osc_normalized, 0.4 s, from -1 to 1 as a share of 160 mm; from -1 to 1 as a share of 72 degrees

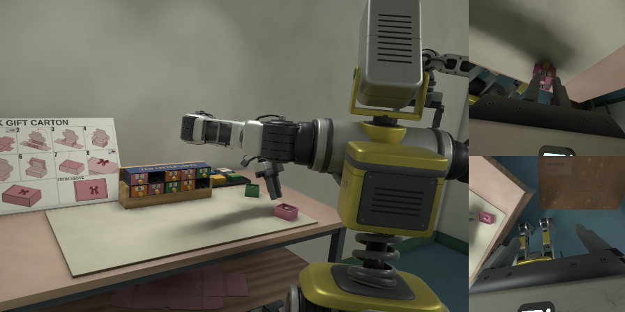R 352 -197 342, 0 0 -100, 0 -100 0, 110. L 406 190 70, -23 -34 -91, 83 -55 0, 25. Base. Camera -832 280 490, 97 5 -23, 7 -99 9

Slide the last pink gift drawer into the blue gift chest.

[0.000, 0.000, 0.000, 0.000, 0.000, 0.000, -1.00, -0.020, 0.004, -0.147, 0.000, 0.000, 0.000, 0.55, 0.000, 0.000, 0.000]
